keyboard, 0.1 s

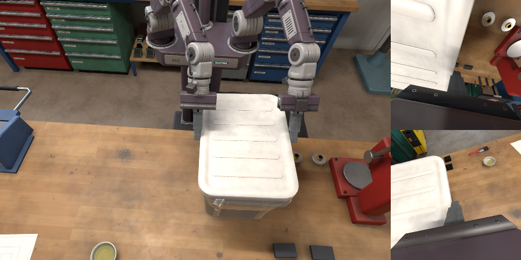R 21 720 471, -1 81 -58, -100 3 6, 0. L 329 703 454, 2 81 -59, 100 -6 -5, 0. Camera 993, 2 82 57, 100 -2 0

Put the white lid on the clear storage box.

R> a1 f2 L> f2
